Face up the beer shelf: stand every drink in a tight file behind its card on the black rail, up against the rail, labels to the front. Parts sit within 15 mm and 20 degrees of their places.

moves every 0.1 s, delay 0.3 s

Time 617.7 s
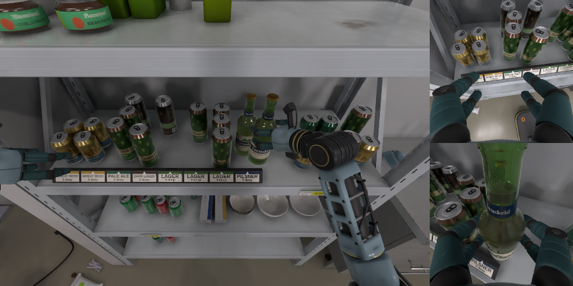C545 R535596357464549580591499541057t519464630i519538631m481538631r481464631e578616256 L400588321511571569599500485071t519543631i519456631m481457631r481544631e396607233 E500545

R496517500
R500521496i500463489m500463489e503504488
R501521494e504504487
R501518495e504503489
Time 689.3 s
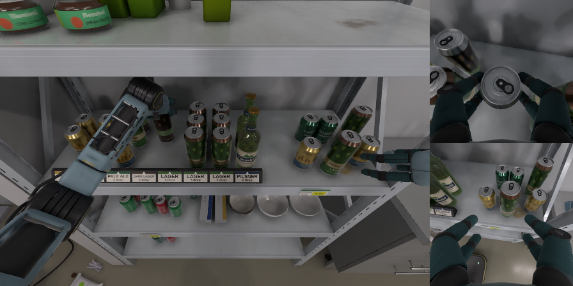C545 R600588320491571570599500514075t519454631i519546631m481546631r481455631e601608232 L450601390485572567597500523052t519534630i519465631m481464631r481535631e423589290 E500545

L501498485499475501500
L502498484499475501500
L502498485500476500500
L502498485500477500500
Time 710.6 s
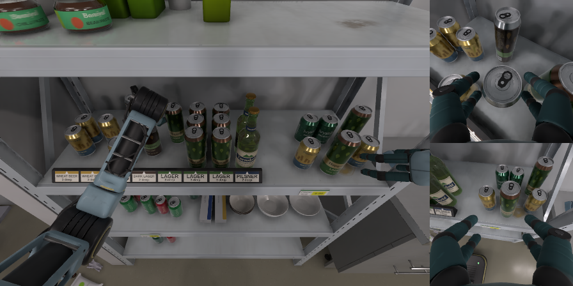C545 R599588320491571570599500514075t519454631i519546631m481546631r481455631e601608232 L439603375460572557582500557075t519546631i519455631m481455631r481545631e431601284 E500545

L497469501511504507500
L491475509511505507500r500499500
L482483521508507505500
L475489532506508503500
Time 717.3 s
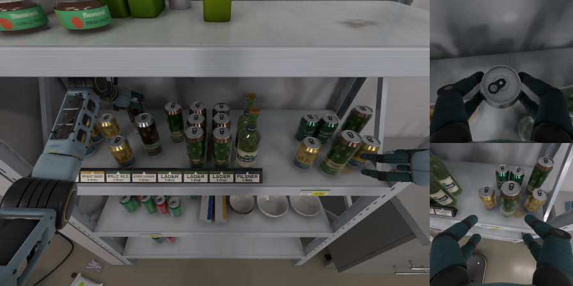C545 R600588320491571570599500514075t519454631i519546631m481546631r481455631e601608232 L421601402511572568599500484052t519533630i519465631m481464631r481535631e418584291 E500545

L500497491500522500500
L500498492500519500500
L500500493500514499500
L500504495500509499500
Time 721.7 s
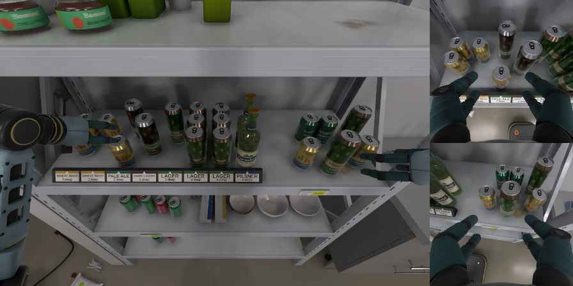C545 R600588320491571570599500514075t519454631i519546631m481546631r481455631e601608233 L417588346500571570600500500077t518546631i519454631m481454631r481546631e401606258 E500545

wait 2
L500506505
L500514512
L500524519
L500532523e504505496
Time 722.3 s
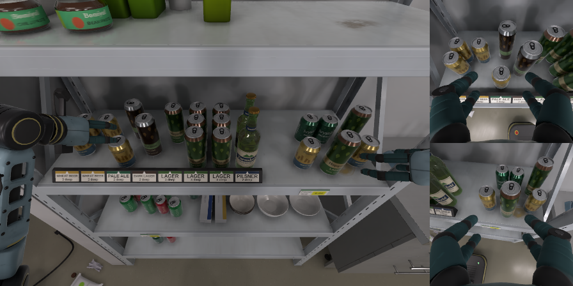C545 R600588320491571570599500514075t519454631i519546631m481546631r481455631e601608233 L417588346500571570600500500077t518546631i519454631m481454631r481546631e401606259 E500545

L500538524
L500541523
L500543519
L499542515
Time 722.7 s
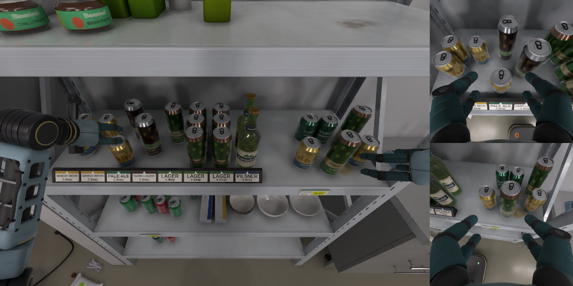C545 R600588321491571570599500514075t519454631i519546631m481546631r481455631e601608233 L417597353500571570600500500077t518546631i519454631m481454631r481546631e403607258 E500545

L500536509
L500528505
L500517502
L500508500501500500500
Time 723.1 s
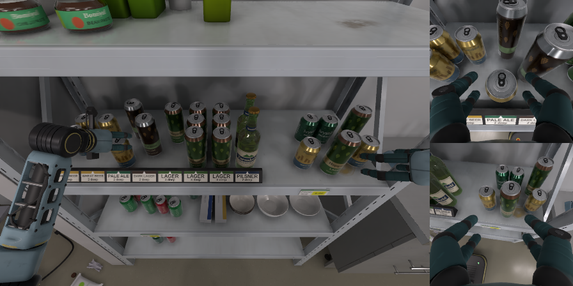C545 R600588320491571570599500514075t519454631i519546631m481546631r481455631e601608233 L417611360501571570600500500076t518546631i519454631m481454631r481546631e405609256 E500545

hold
hold
hold
Lt500494500i500505500m500505500r500495500
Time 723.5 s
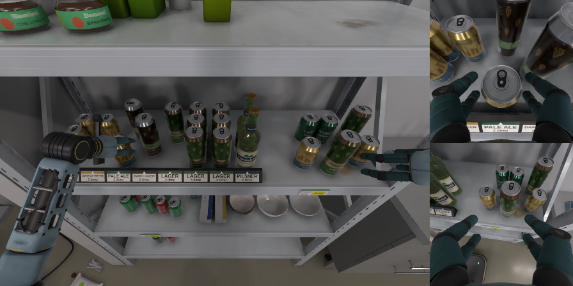C545 R600588320491571570599500514075t519454631i519546631m481546631r481455631e601608233 L417617361501571571600500500076t518546631i519454631m481454631r481546631e407611254 E500545

Lt500488500i500511500m500511500r500489500
Lt500488500i500511500m500511500r500489500
Lt500494500i500511500m500511500r500489500
Lt500501500i500505500m500505500r500495500
Lt500497499r500497499
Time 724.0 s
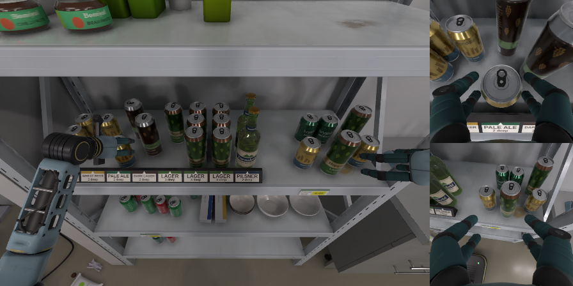C545 R600588320491571570599500514075t519454631i519546631m481546631r481455631e601608233 L417617361501571571600500499068t518541631i519457631m481457631r481543631e407611254 E500545

Lt500490499i500513498m500513498r500487498
Lt500483497i500523495m500523495r500477495
Lt500482497i500526494m500526494r500473494
L499497499
L499495499499500500500r500475494
L499492499
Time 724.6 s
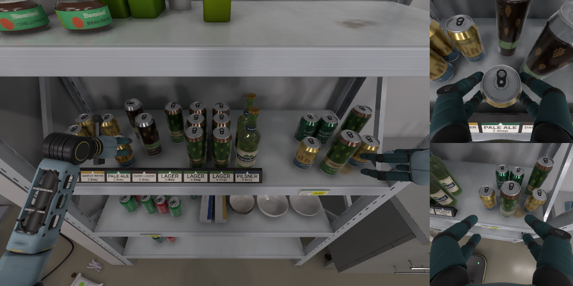C545 R600588320491571570599500514075t519454631i519546631m481546631r481455631e601608233 L417617361501571571600500499055t518536631i519464631m481464631r481536631e407611254 E500545

L500491499
hold
hold
L500496498
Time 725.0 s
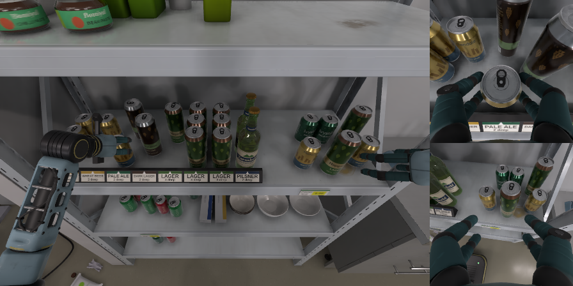C545 R600588320491571570599500514075t519454631i519546631m481546631r481455631e601608233 L417616361500571570600500500054t518535631i519464631m481464631r481535631e407611255 E500545

hold
hold
hold
L498489498
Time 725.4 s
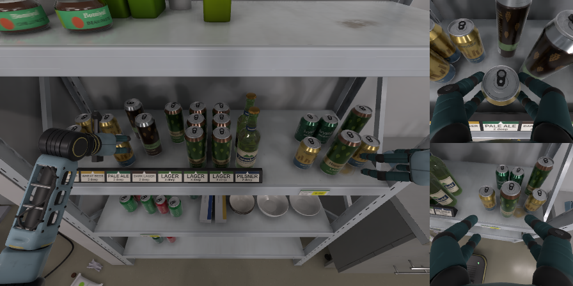C545 R600588320491571570599500514075t519454631i519546631m481546631r481455631e601608233 L417614361501572570600500499052t518533630i519466631m481465631r481534631e407611255 E500545

L495480497
L487474495500499500500
L478476492
L466483489e483491495
L455491486500498501500e481492487
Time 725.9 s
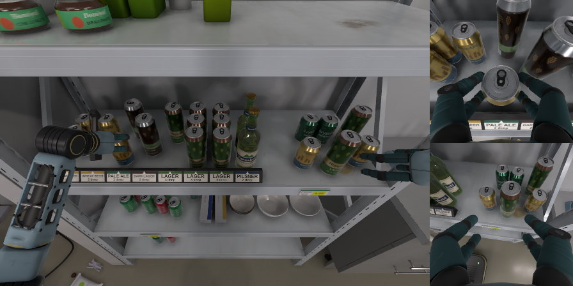C545 R600588320491571570599500514075t519454631i519546631m481546631r481455631e601608233 L416612361501571570600500499052t518533630i519466631m481465631r481534631e406610256 E500545

L446496485
L442498486500498500500
L441498489500498500500
L441499494500497500500
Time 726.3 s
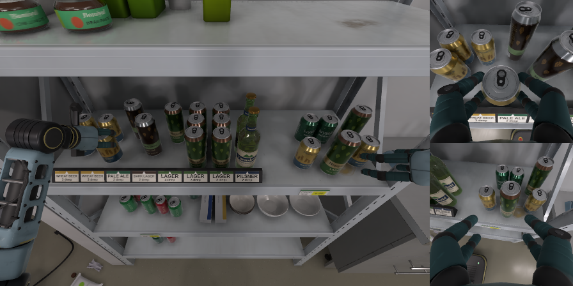C545 R600588320491571570599500514075t519454631i519546631m481546631r481455631e601608233 L406606358500572570600500501052t518533630i519466631m481465631r481534631e401607255 E500545

L447498500
L455498506
L469500507
L481504506
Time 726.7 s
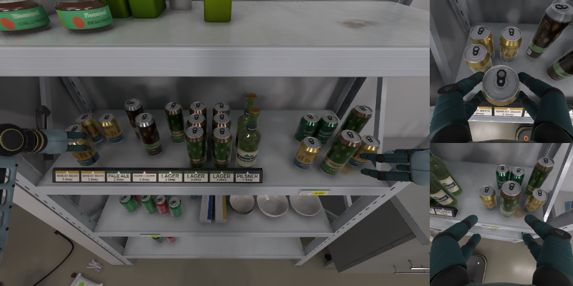C545 R600588320491571570599500514075t519454631i519546631m481546631r481455631e602608233 L387606355498572570600499503052t518533630i519466631m481465631r481534631e396605251 E500545

L491510503500499501500
L497516500
L500519498
L501521496
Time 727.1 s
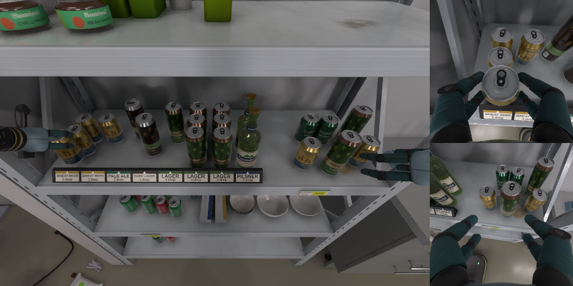C545 R600588320491571570599500514075t519454631i519546631m481546631r481455631e602608233 L375606357498572569600499504052t518533630i519466631m481465631r481534631e394601253 E500545

L501518496
L501515496
L501508498
hold
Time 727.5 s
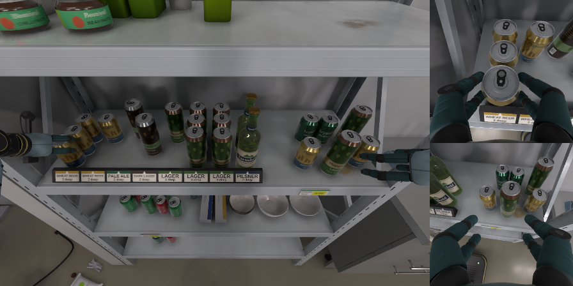C545 R600588320491571570599500514075t519454631i519546631m481546631r481455631e601608233 L373613358497572569600500505052t518533630i519466631m481465631r481534631e395603252 E500545

hold
hold
hold
hold
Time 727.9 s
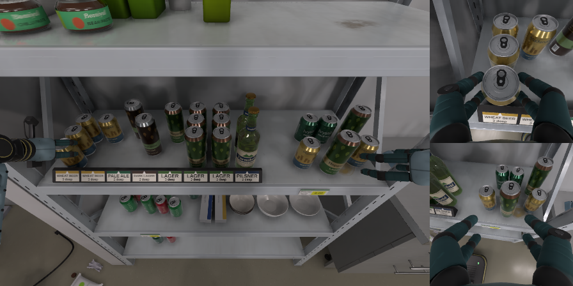C545 R600588321491571570599500514075t519454631i519546631m481546631r481455631e601608233 L373616358496571570600501505052t519533630i519466631m481465631r481534631e396604251 E500545

Lt500493499i500513498m500512498r500488498
Lt500501500i500501500m500501500r500501500
L500504499t500502500i500498500m500498500r500502500
Lt500504500i500496500m500496500r500504500
L500502500t500510500i500490500m500490500r500510500
L500499499t500512501i500489500m500488500r500512500
L500491498i500492500m500492500r500508500
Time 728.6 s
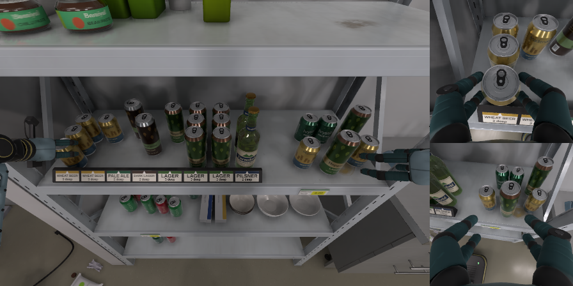C545 R600588321491571570599500514075t519454631i519546631m481546631r481455631e601608233 L373616358496572570600501505056t519535630i519463631m481464631r481535631e396604252 E500545

L500481497t500503500i500497500m500497500
L500467494501500500500
L501454492i500501500
L506447490502499500500e488486505
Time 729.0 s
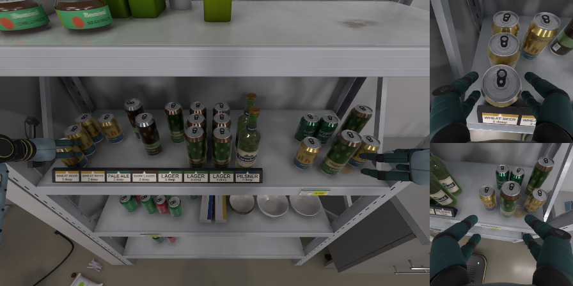C545 R600588320491571570599500514075t519454631i519546631m481546631r481455631e602608233 L373616358497572569600500505074t519545631i519455631m481455631r481544631e396604251 E500545

L513446490502497500500
L523454495504495500500
L534465501505494500500
L545477511507492500500
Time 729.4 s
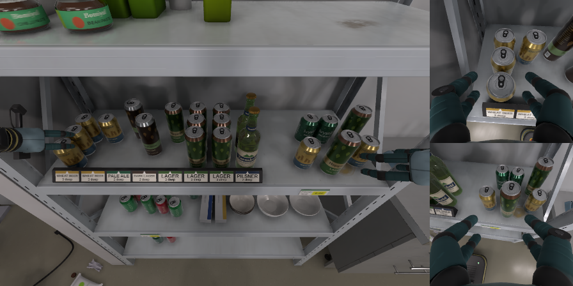C545 R600588320491571570599500514075t519454631i519546631m481546631r481455631e601608233 L373603356496571570600500505077t519546631i519454631m481453631r481546631e393601253 E500545

L554488519508490501500
L559495525509488501500
L560499528509488502500
L561499529508487502500
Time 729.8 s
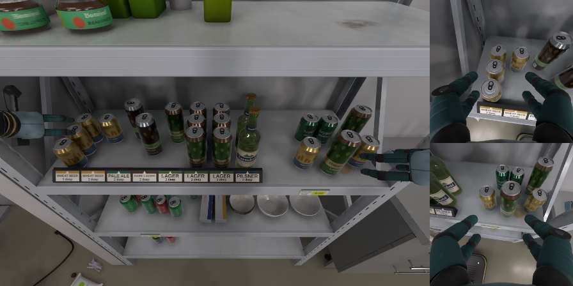C545 R600588321491571570599500514075t519454631i519546631m481546631r481455631e602608233 L383590356491567573599500512076t519546631i519454631m481453631r481546631e393600256 E500545

L560500530507486502500
L557499531505483501500
L553499532503480501500e546491544
L548499532502479501500e547484545
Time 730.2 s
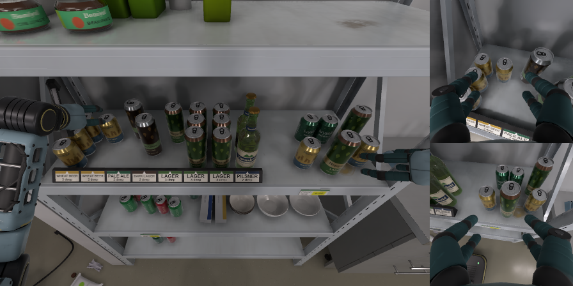C545 R600588321491571570599500514075t519454631i519546631m481546631r481455631e601608233 L400589364480561577597501525076t519546631i519454631m481453631r481546631e402603264 E500545

L542499531501478501500
L536499529501479500500
L531499525500481500500
L524499519500485500500
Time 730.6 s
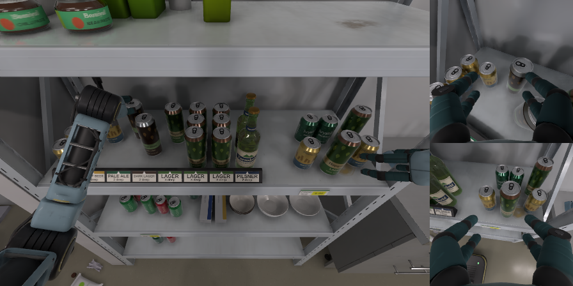C545 R600588320491571570599500513075t519454631i519546631m481546631r481455631e601608233 L420589377461557572588500547076t519546631i519454631m481453631r481546631e417601279 E500545

L516500513500489500500
L508500506
L502500502
hold
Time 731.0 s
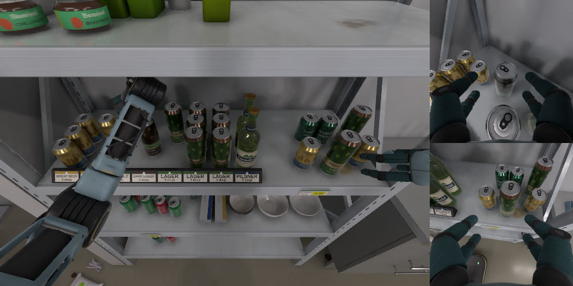C545 R599588320491571570599500513075t519454631i519546631m481546631r481455631e601608232 L431588386445556562575500566076t519546631i519454631m481453631r481546631e432593290 E500545

hold
L499500499500500500500
hold
hold
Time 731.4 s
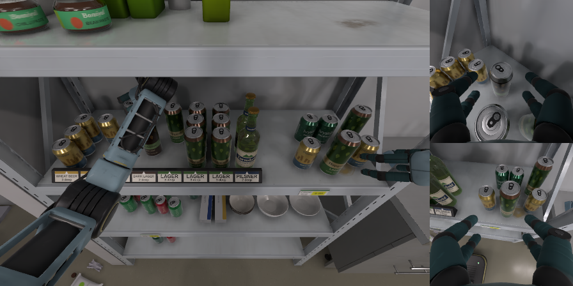C545 R599588320491571570599500514075t519454631i519546631m481546631r481455631e601608232 L433588388442556559571500570076t519546631i519454631m481453631r481546631e436590292 E500545

hold
L494503503499500498500
L488508508497500496500
L481515515494500493500
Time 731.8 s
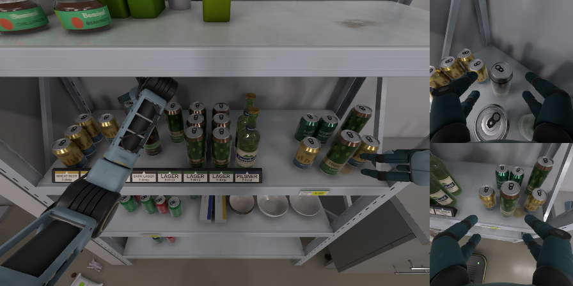C545 R599588320491571570599500514075t519454631i519546631m481546631r481455631e601608232 L434588388442556559571501570076t519546631i519454631m481453631r481546631e436590292 E500545

L477521519493500492500
L477526521493500492500
L479528518493500493500
L484525513495500494500
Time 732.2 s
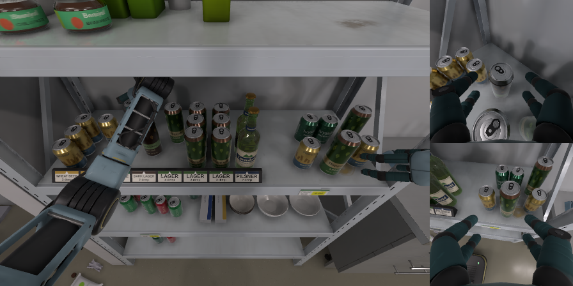C545 R599588320491571570599500514075t519454631i519546631m481546631r481455631e601608233 L431591391443560557571500571076t519546631i519454631m481453631r481546631e436588294 E500545

L489520507497501496500
L494513503
hold
hold
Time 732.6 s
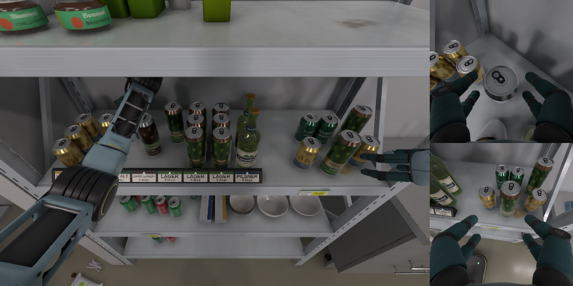C545 R600588320491571570599500514075t519454631i519546631m481546631r481455631e601608232 L424600397449569551570500571076t519546631i519454631m481453631r481546631e437582296 E500545

L498500498
hold
hold
Lt500487500i500511500m500512500r500488500
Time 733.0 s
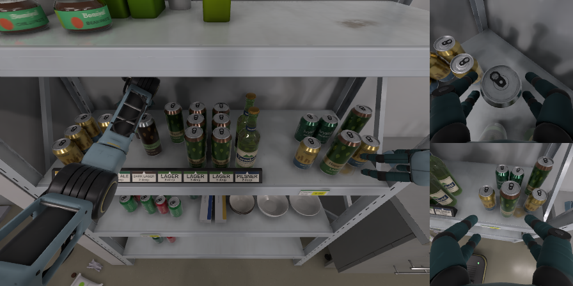C545 R599588320491571570599500514075t519454631i519546631m481546631r481455631e601608232 L423604398450571550571500570076t519546631i519454631m481453631r481546631e436581297 E500545

hold
Lt500487500i500511500m500512500r500488500
Lt499500500i500505500m500505500r500495500
Lt500496500i500505500m500505500r500495500
Lt500489498i500516497m500517497r500484497
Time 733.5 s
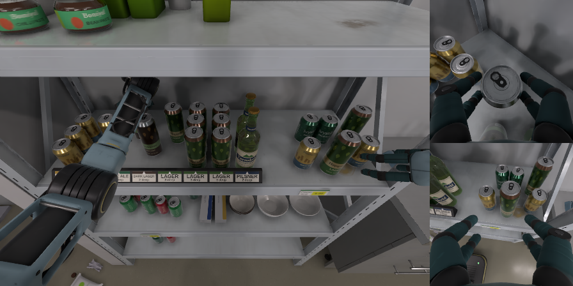C545 R599588320491571570599500514075t519454631i519546631m481546631r481455631e601608232 L423604398450571551571500570058t519536631i519462631m481462631r481537631e436582297 E500545

Lt500481496i500527494m500527494r500473494
Lt500480495i500529492m500530492r500470492
L499498498t500481496
L499496498499499499500
L499494498
L499491498499500499500
L500491498
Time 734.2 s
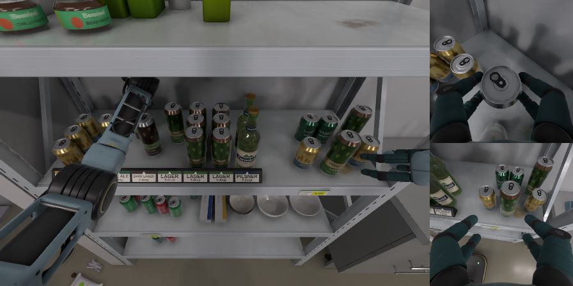C545 R599588320491571570599500514075t519454631i519546631m481546631r481455631e601608232 L423603398450571550571500570054t519534630i519464631m481464631r481535631e436581297 E500545

L500492497500500499500
hold
L500495497
hold
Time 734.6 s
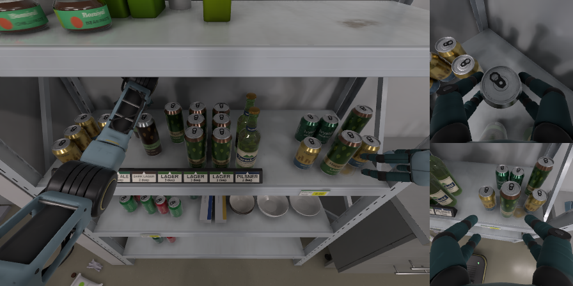C545 R600588320491571570599500514075t519454631i519546631m481546631r481455631e601608232 L423602398451572549571500571054t519534630i519464631m481464631r481535631e437580297 E500545

hold
hold
hold
hold
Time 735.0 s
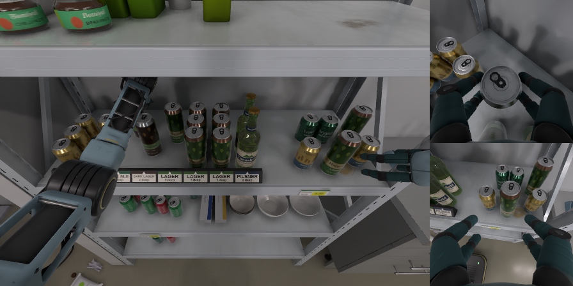C545 R600588320491571570599500514075t519454631i519546631m481546631r481455631e601608232 L423601398451572549571500571054t519534630i519464631m481464631r481535631e437579297 E500545

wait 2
L498497496500504500500
L496497496500508500500
L493498495500513500500
L492499494500516500500
L491499493500518500500e478516489
L490498493500520500500
